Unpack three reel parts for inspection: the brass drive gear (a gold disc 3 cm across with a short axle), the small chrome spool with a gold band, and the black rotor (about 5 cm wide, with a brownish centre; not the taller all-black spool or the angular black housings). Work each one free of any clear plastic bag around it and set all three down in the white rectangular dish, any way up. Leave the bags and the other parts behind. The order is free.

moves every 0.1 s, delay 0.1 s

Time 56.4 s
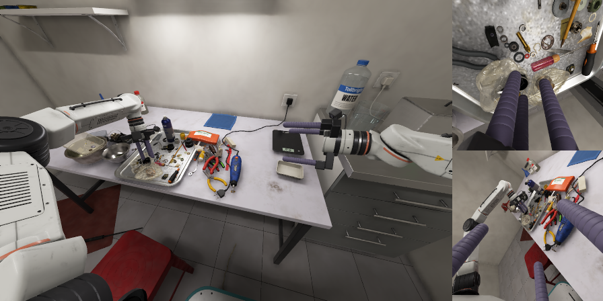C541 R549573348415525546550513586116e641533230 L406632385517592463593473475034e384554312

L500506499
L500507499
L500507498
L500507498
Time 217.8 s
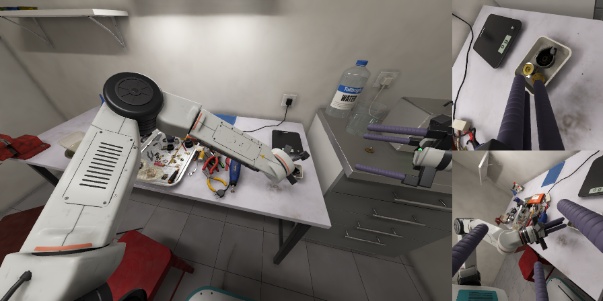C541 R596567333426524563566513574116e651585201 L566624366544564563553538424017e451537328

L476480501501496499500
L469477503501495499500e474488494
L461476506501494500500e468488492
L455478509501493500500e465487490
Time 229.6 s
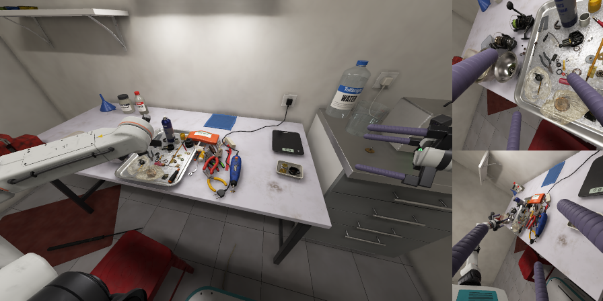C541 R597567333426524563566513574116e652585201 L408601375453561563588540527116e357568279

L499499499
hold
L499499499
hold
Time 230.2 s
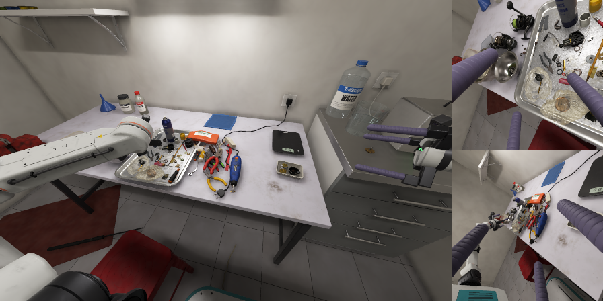C541 R597567333426524563566513574116e652585201 L407600375453561563588540527116e357569279

done
